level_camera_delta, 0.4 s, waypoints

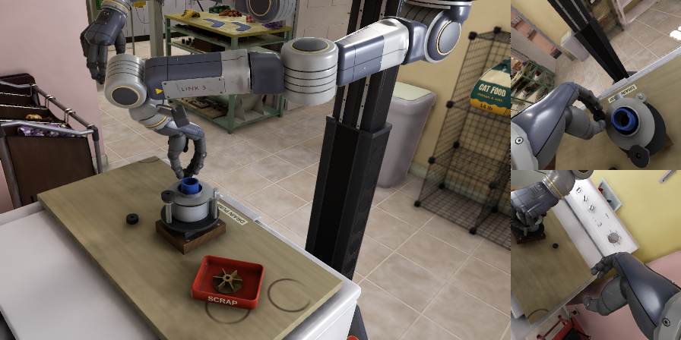R -313 294 923, 0 100 0, -30 0 -96, 46, tips 15 17 124, 23 77 125, 6 77 125, -10 40 66, -22 39 59. L -112 423 728, 0 100 1, -64 0 -76, 19, tips 15 -30 125, 24 -63 126, 7 -64 126, -10 -43 56, -22 -42 51. Base. Camera 567, 4 49 87, 100 -7 0

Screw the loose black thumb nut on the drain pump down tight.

R500500499500500500501t500500500i500500500m500501500r500500500l500500500 L500497499499408500508t501504500i500496499m500497499r500501500l501501501 B500500500
